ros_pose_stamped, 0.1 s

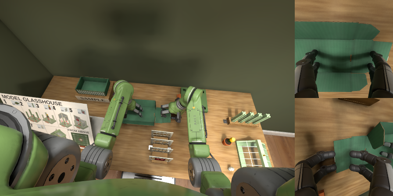R 433 -68 794, -2 35 -94, -6 94 35, 31, tips 19 -26 131, 18 21 130, -18 20 130, -18 -26 131. L 419 166 794, 0 0 -100, -5 100 0, 126, tips 18 74 147, 18 -74 147, -18 -74 146, -18 74 147. Base. Head 8 60. Camera 95 8 1562, 50 7 -87, 14 -99 0
right_pose: {position: {x: 0.4333, y: -0.0676, z: 0.7941}, orientation: {x: 0.030, y: -0.984, z: -0.177, w: 0.005}}
right_gripper: {position: 0.0307}
right_thumb: {thumb_x: 0.0189, thumb_y: -0.0261, thumb_z: 0.1308}
right_index: {index_x: 0.0184, index_y: 0.0206, index_z: 0.1298}
right_middle: {middle_x: -0.0184, middle_y: 0.0204, middle_z: 0.1300}
right_ring: {ring_x: -0.0184, ring_y: -0.0260, ring_z: 0.1308}
left_pose: {position: {x: 0.4195, y: 0.1655, z: 0.7938}, orientation: {x: -0.025, y: 1.000, z: 0.002, w: 0.001}}
left_gripper: {position: 0.1261}
left_thumb: {thumb_x: 0.0184, thumb_y: 0.0738, thumb_z: 0.1467}
left_index: {index_x: 0.0184, index_y: -0.0741, index_z: 0.1467}
left_middle: {middle_x: -0.0184, middle_y: -0.0741, middle_z: 0.1465}
left_ring: {ring_x: -0.0184, ring_y: 0.0737, ring_z: 0.1468}
base: {forward: 0.0000, left: 0.0000, turn_left: 0.000}
head: {pan: 0.140, tilt: 1.048}

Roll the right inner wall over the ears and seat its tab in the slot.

right_pose: {position: {x: 0.4326, y: -0.0613, z: 0.8005}, orientation: {x: 0.031, y: -0.983, z: -0.179, w: 0.008}}
right_gripper: {position: 0.0294}
right_thumb: {thumb_x: 0.0189, thumb_y: -0.0233, thumb_z: 0.1300}
right_index: {index_x: 0.0184, index_y: 0.0210, index_z: 0.1298}
right_middle: {middle_x: -0.0184, middle_y: 0.0208, middle_z: 0.1300}
right_ring: {ring_x: -0.0184, ring_y: -0.0223, ring_z: 0.1298}
left_pose: {position: {x: 0.4168, y: 0.1655, z: 0.7825}, orientation: {x: -0.031, y: 0.999, z: 0.019, w: -0.001}}
left_gripper: {position: 0.1170}
left_thumb: {thumb_x: 0.0184, thumb_y: 0.0724, thumb_z: 0.1474}
left_index: {index_x: 0.0184, index_y: -0.0700, index_z: 0.1483}
left_middle: {middle_x: -0.0184, middle_y: -0.0709, middle_z: 0.1476}
left_ring: {ring_x: -0.0184, ring_y: 0.0720, ring_z: 0.1475}
base: {forward: 0.0001, left: 0.0000, turn_left: 0.000}
head: {pan: 0.139, tilt: 1.045}
